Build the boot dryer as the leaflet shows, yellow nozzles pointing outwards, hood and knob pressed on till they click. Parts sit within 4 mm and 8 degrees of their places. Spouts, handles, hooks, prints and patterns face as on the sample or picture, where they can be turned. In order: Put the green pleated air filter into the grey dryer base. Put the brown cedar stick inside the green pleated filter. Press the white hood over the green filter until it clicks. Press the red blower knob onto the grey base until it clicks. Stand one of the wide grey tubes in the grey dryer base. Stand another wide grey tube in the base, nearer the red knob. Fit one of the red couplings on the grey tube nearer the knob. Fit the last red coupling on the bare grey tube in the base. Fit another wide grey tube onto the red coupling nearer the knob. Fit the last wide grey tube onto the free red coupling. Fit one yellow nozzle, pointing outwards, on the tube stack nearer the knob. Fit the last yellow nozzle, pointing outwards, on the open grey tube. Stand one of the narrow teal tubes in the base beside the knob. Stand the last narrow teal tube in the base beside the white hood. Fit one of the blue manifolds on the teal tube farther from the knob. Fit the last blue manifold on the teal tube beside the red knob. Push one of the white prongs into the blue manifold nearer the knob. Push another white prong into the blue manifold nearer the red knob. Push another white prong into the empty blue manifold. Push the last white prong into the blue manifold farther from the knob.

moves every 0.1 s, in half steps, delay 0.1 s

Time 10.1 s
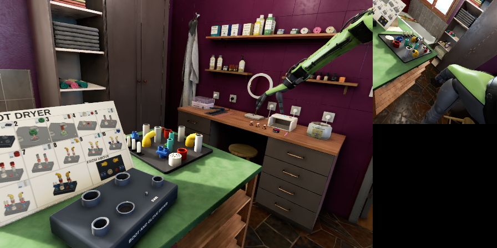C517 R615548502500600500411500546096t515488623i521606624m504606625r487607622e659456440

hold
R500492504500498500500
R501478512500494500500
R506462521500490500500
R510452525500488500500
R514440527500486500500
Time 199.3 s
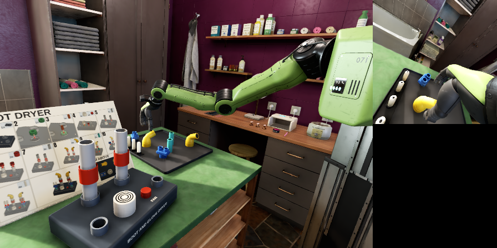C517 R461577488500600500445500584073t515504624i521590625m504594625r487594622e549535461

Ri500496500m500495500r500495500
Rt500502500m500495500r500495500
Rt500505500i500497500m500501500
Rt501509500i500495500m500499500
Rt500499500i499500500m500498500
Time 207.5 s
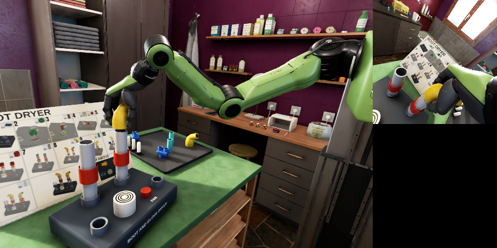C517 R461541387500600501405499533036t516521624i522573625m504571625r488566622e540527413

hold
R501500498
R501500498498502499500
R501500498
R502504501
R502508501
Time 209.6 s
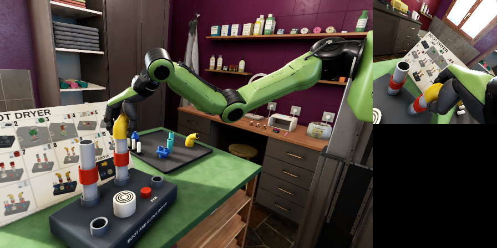C517 R461549387499600501406498534035t516521624i522573625m504571625r488566622e542530414

R500516500
R498514499
R500510500
R500506500
R500504500
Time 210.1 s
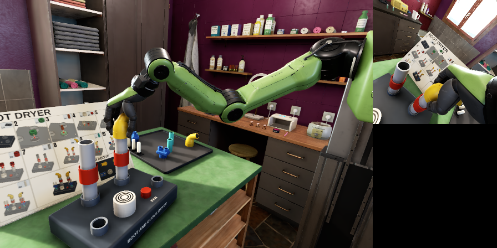C517 R461549387499600501406499534035t516521624i522573625m504571625r488566622e542530414

hold
R500504500
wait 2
R500502500t501516497i499489498m500494499
Rt500501500i500499500m500499500
Rt500499500i500501500m500501500r500502500
Rt500498500i500503500m500503500r500503500
Rt500497500i500504500m500504500r500505500
Rt500492500i500508500m500508500r500511500
Ri500506500r500511500
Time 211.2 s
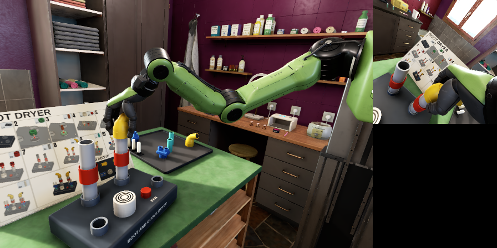C517 R461549387500600501406500534042t516518624i522576625m504574626r488569622e542530414

Rt500496500i500503500r500510500
hold
Ri499500500
R500498500
R500488500e500488500
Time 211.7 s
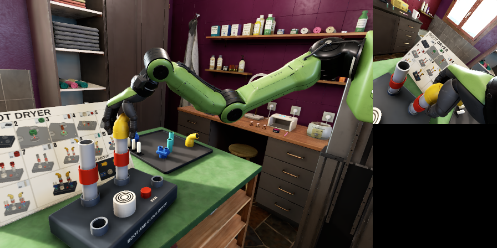C517 R461549387500600501406500534054t516512624i521581626m504581626r487581622e542530414

R500472500e500472500
R500458500e500460500
R503456499e500458500
R501464498e500462500
R500480500e500478500
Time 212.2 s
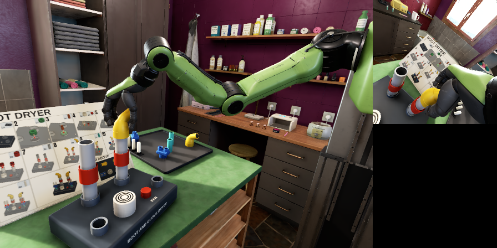C517 R461541387500600501406499534054t516512624i521581625m504581626r487581622e542523414

R500496500
hold
hold
hold
R500474500t499498500i500502500m500503500r500503500
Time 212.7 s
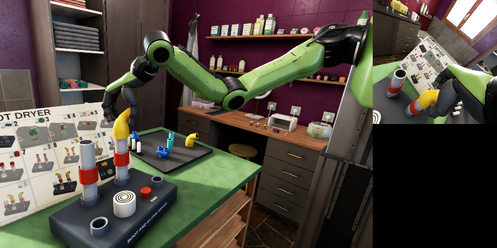C517 R461539387500600501406500534054t516512624i521581625m504581626r487581622e542520414

R499448502500498500500
R497430512500500500500
R493426528502504501500t500499500
R483436558501512503500
R476454586503520504500
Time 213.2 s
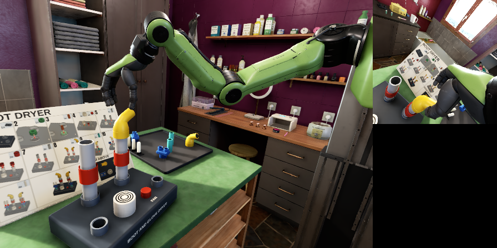C517 R460526389499600501406499534058t515510624i521583625m504584626r487584622e539514414

R470476601503524504500
R471488604503526504500
R473498605504526502500
R476504604505524503500
R478512605506524505500
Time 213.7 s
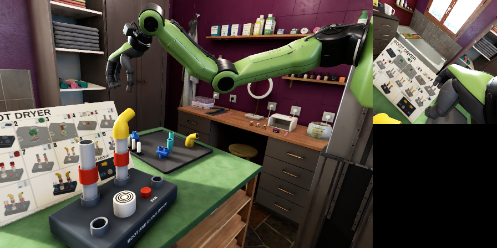C517 R453519415498600504415496553058t515510624i521583625m504584626r487584622e536506425

R479518606506522505500
R476520604509518509500
R475520601513512515500
R472518598517506520500
R469512594519500525500
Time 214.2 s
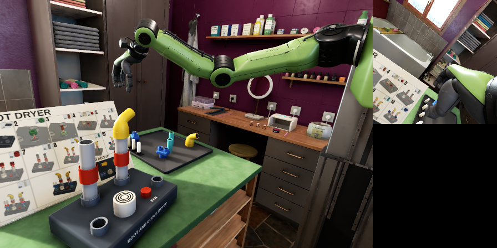C517 R446524442492599512426486566058t515510624i521583625m504584626r487584622e537504437

R466502588523494527500
R467496582523490527500
R471488573523486527500
R473484565523484525500
R474478554523480522500
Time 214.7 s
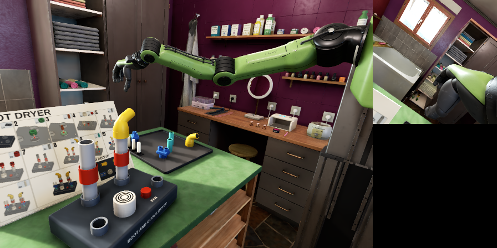C517 R437524466469590529429457557059t515510624i521583625m504584626r487584622e542504451

R476474544521478521500
R479470534520476519500
R481470526519474516500
R483470516518472513500
R486472506517470511500
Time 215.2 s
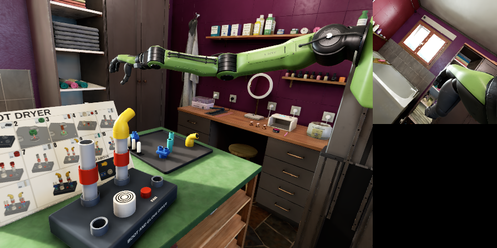C517 R430517477447577536430436532059t515510624i521583625m504584626r487584622e547499462

R488474497515468510500
R492476489514468507500
R495478484514468503500
R496482476515466501500
R499488470514466498500
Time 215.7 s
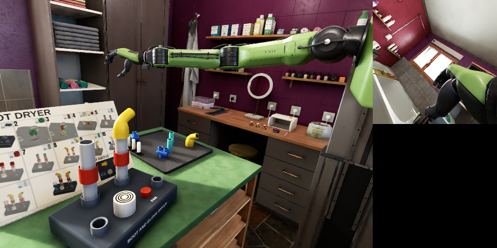C517 R426510476432567529430429501059t515510624i521583625m504584626r487584622e549490469

R502492465512466495500
R505496462510466494500
R509500460511466492500
R512506457510466489500
R514506458511470487500
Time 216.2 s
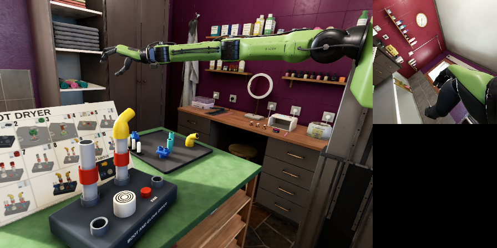C517 R426508466428568515431433471059t515510624i521583625m504584626r487584622e549482471

R509506473506482492500
R505502489
hold
R500498500500500500500
R501500498501498498500
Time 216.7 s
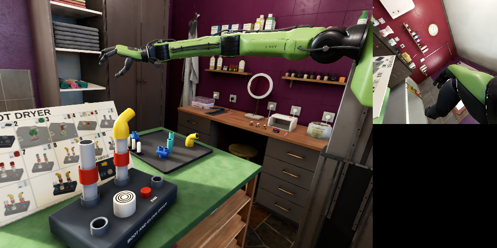C517 R428509460431572508433439458059t515510624i521583625m504584626r487584622e549477470

R507502481504486493500
R515508465506476487500
R524516456509470482500
R529520454510470480500
R533524456509472478500
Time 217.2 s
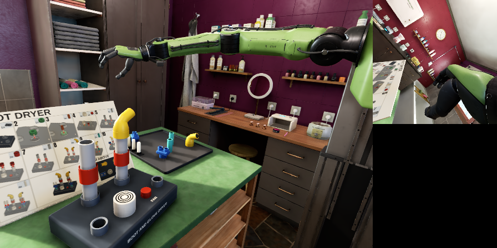C517 R431512454436577501435446446059t515510624i521583625m504584626r487584622e548474468

R535528457507472477500
R535530459507474477500
R539530461508474475500
R542528465509474473500
R546530469509476473500
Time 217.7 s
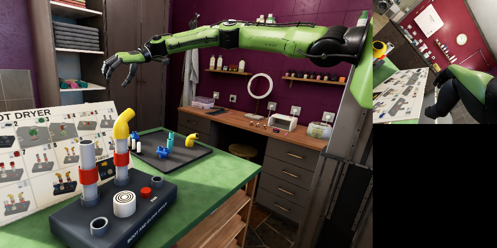C517 R441520443454589493441464427059t515510624i521583625m504584626r487584622e545468464

R548528479510476476500
R550528489510474476500
R552526503509472478500
R554524517507470481500
R555518529506468483500
